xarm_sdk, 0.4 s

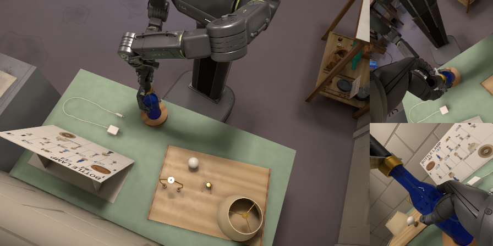R 434 -2 133, 24 97 -3, 97 -24 1, 46, tips 13 8 105, 18 67 105, 4 67 105, -10 69 102, -23 77 91. L 431 -19 293, 40 16 -90, 86 27 43, 40, tips 13 -13 104, 20 -65 105, 5 -66 105, -9 -34 53, -18 -33 47. Base. Camera 789 371 1126, -33 -20 -92, -56 83 2
right.set_servo_cartesian([434.4, -1.8, 132.7, 169.6, -88.1, 86.7])
right.set_gripper_position(485)
right.move_thumb(13.1, 8.0, 104.9)
right.move_index(18.2, 66.6, 105.3)
right.move_middle(3.9, 66.8, 105.2)
right.move_ring(-10.4, 68.6, 102.2)
right.move_little(-22.9, 77.4, 90.9)
left.set_servo_cartesian([430.6, -19.3, 292.7, 154.3, -1.5, 108.2])
left.set_gripper_position(422)
left.move_thumb(12.7, -13.1, 104.4)
left.move_index(20.0, -65.4, 105.1)
left.move_middle(4.8, -66.1, 104.9)
left.move_ring(-8.7, -34.5, 52.9)
left.move_little(-17.8, -33.0, 47.0)
base.move(0.0, 0.0, 0.0)

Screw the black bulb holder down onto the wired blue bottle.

right.set_servo_cartesian([434.5, -1.9, 132.4, 172.6, -88.2, 83.8])
right.set_gripper_position(332)
right.move_thumb(13.8, 36.7, 100.9)
right.move_index(17.6, 50.6, 103.3)
right.move_middle(3.3, 55.8, 102.2)
right.move_ring(-10.4, 61.5, 100.6)
right.move_little(-23.4, 77.5, 90.8)
left.set_servo_cartesian([431.2, -19.6, 292.4, 153.9, -0.5, 169.8])
left.set_gripper_position(425)
left.move_thumb(12.3, -12.9, 104.3)
left.move_index(20.0, -65.7, 105.1)
left.move_middle(4.8, -66.2, 104.9)
left.move_ring(-8.7, -33.5, 54.9)
left.move_little(-17.9, -33.0, 48.3)
